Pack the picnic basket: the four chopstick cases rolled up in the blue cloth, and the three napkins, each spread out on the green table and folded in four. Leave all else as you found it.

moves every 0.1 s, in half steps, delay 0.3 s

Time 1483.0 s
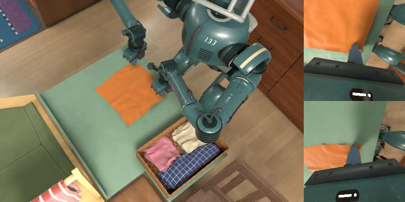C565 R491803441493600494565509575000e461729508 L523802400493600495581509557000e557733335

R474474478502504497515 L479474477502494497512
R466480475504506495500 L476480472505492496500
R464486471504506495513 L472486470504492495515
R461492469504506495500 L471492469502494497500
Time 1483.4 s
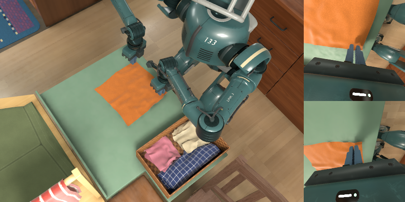C565 R489797439493600495566508575006e461726508 L522797398494600494581508558007e558730335

R461498469504506495508e495492476 L471498469502494497508
R461502469502506497500 L471502469502494497500
R462504470501508498507 L469506468502496497507
R466508472501508498500 L471508472
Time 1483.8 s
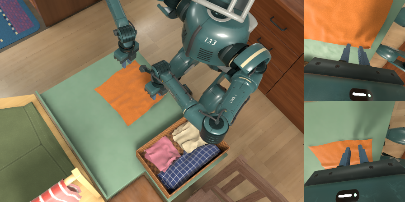C565 R482793433497600498569503572024e460725504 L516793392497600497578504562024e561730333

R472508477501506498505 L478508476501498498505
R482508484 L485508484
R488506489500502500500 L490506490
L495502496500500500500
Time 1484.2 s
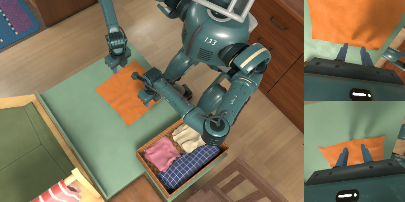C565 R474794427499600500573500569039e459724499 L510794385500600499576501565039e562731332

hold
hold
R499502502 L500502500
R499506502 L500506500
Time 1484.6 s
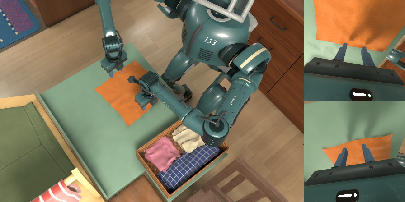C565 R471795424500600501574500567044e459725496 L507795383500600500576500565044e562732332

R500512503 L500512500500498500500
R500518503 L497516500e495504504
R500520503 L497520500500498500500e495502504
R500518503 L497518500
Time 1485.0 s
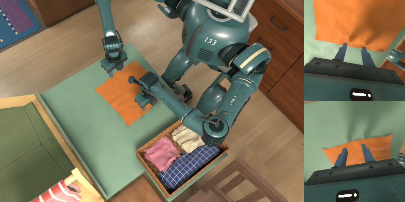C565 R471796424500600500574500567044e459725496 L507796383500600500576500565044e562733332

R502512501 L500514500500498500500
R500508500 L500508500
L500504500
R500502500
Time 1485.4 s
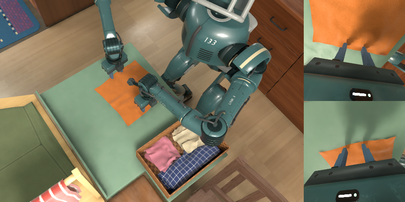C565 R471800425500600501574500567044e459727496 L507800383500600499575500566044e561734333

hold
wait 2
R500506500 L500506500
R500512500 L500512500
R500514500 L500516500
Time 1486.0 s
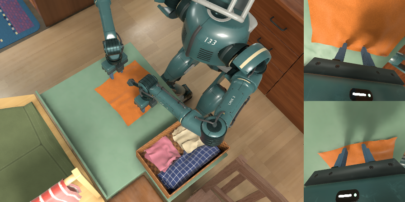C565 R471801425500600500574500567044e459728496 L507801383500600499574500567044e561734333

R500514500 L502516501
R500516500 L502518501
R500518500
R500514500 L502516501
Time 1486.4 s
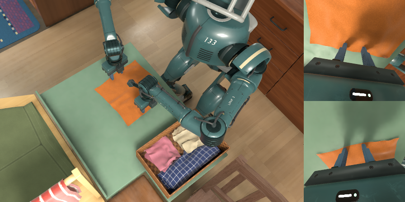C565 R471803425499600500574500567044e459729496 L507802383500600499574501567044e561735333

R500512500 L502514501
L502512501
R500510500 L502510501
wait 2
R500510500498500499496 L502510501501500498496
hold
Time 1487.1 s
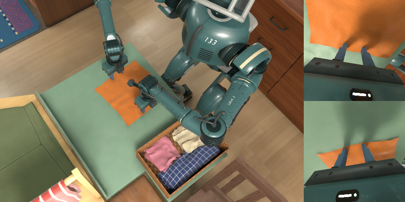C565 R471803425499600500574500567044e459729496 L507802383500600499574501567044e561736333

hold
R500508500
R500508500500500500496 L502510501501500498496
R500510500
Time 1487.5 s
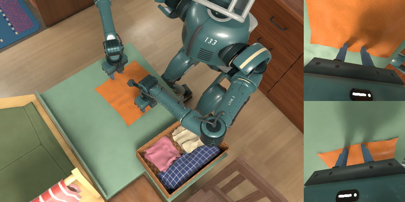C565 R471803425500600500574500567040e459729496 L507802383500600499574501567040e561736333

R500510500500500500497 L502510501501500498497
hold
R499510502501500498497 L503510500501500498497
hold
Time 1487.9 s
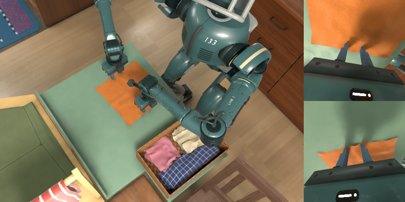C565 R471803425500600500574500567034e459729496 L507802383500600499574501567034e561736333

R499510502500500500500
L503512500
R499510502500500500497 L501512498501500498497
hold
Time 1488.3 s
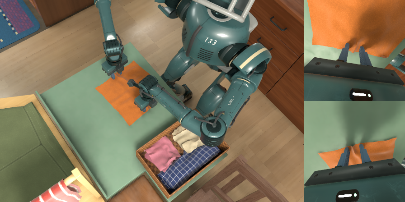C565 R471803424500600500574500567031e459729496 L507802383500600499574501567031e561736333

L503510500
hold
R500510500501500498496 L502510501501500498496
hold
R500510500500500500497 L503510500501500498497
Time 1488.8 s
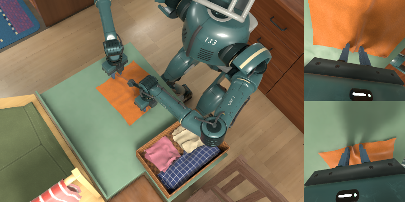C565 R471803425500600500574500567028e459729496 L507802383499600499574501567028e561736333

R500510503500500500490
R500510503500500500497 L503512500501500498497
R499510502500500500505
L501510498
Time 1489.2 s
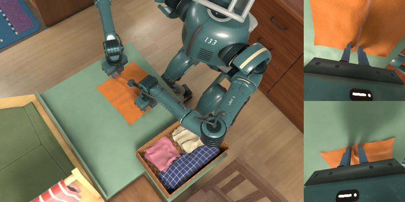C565 R471803424500600500574500567018e459729496 L507802383499600500574501567022e561736333

hold
R502510501501500498496 L503510500500500497497
hold
L502510501501500498497
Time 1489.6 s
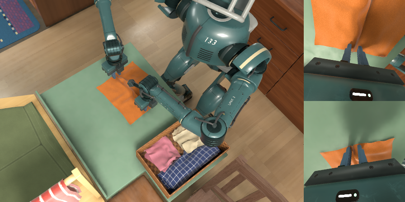C565 R471803424499600500574501567020e459729496 L507802383499600500574501567019e561736333

L502512501501500498492
R499510502500500500496 L502510501501500498497
L503510500501500498504
hold
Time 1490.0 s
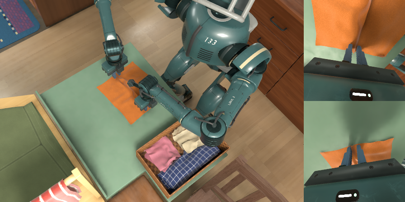C565 R471803424500600500574500567016e459729496 L507802383500600500574501567010e561736333

hold
R499512502501500498496 L501512498500500500497
hold
R499510502
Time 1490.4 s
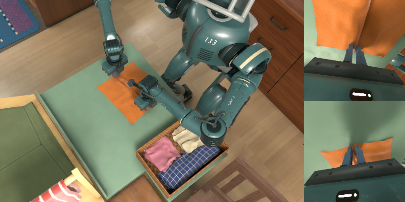C565 R471803424500600500574501567013e459729496 L507802383500600500574501567012e561736333

L501510498
R500510500500500500497 L501510498500500497497
hold
R502510504501500498505 L501510498501500498505
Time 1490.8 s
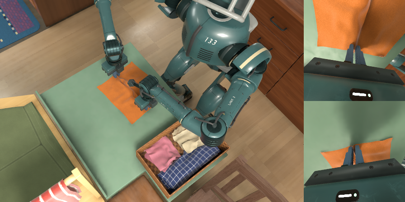C565 R471803424500600500574500567008e459729496 L507802383499600500574501567008e561736333

R498502499500500500500 L498502499500500500500
hold
L500502500
hold
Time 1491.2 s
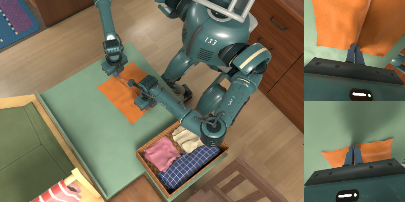C565 R471803424500600500574500567004e459729496 L507802383500600500575500567004e561736333

hold
R500502500500500500495 L500502500500500500495
hold
hold
hold
